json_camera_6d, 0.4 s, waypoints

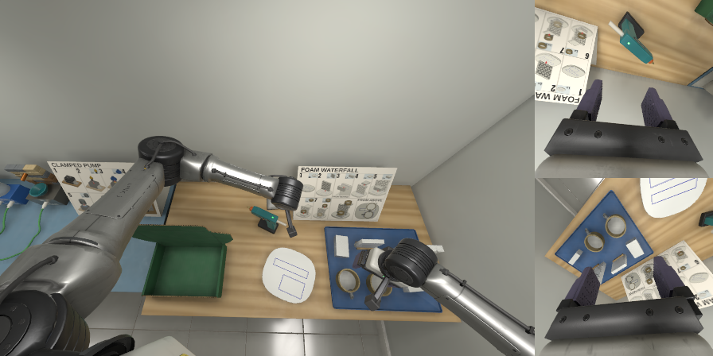R 302 264 581, 0 50 87, -87 -43 25, 84. L 41 88 703, -7 27 96, -100 4 -8, 62. Base. Head 30 60. Camera 992, 0 -50 -87
{"right": {"position": [0.302, 0.264, 0.581], "rotation": [-0.497, 0.752, -0.434, -0.868, -0.431, 0.247], "gripper": 0.084}, "left": {"position": [0.041, 0.088, 0.703], "rotation": [0.063, 0.963, -0.262, -0.996, 0.043, -0.083], "gripper": 0.062}, "base": [0.000, 0.000, 0.000], "head": [0.519, 1.049]}

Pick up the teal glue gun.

{"right": {"position": [0.302, 0.265, 0.580], "rotation": [-0.497, 0.752, -0.433, -0.868, -0.431, 0.248], "gripper": 0.084}, "left": {"position": [0.040, 0.089, 0.703], "rotation": [0.063, 0.963, -0.263, -0.996, 0.042, -0.084], "gripper": 0.062}, "base": [0.047, -0.086, 0.234], "head": [0.519, 1.049]}
